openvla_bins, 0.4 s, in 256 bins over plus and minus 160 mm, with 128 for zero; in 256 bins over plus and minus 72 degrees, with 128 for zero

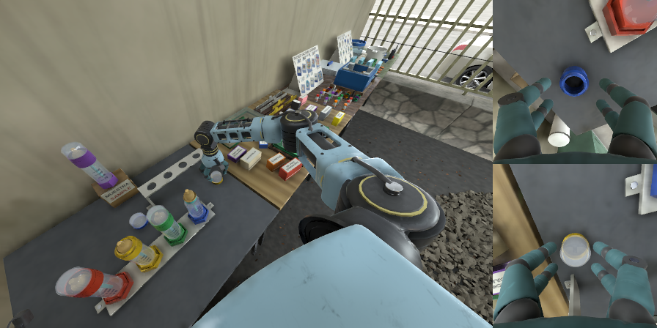R -137 39 732, 0 66 75, -81 44 -39, 51, tips 18 -33 131, 19 34 131, -19 34 131, -19 -35 132. L -425 441 367, 0 66 75, 95 -23 20, 68, tips 18 42 131, 19 -42 131, -19 -42 131, -19 42 131. Base. Camera 633, 0 -66 -76

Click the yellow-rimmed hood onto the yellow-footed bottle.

128 135 136 128 128 128 108 128 129 128 128 127 128 128 127 128 128 129 128 128 128 128 128 128 128 155 128 128 128 128 128 128 128 128 128 128 128 128 128 128 128
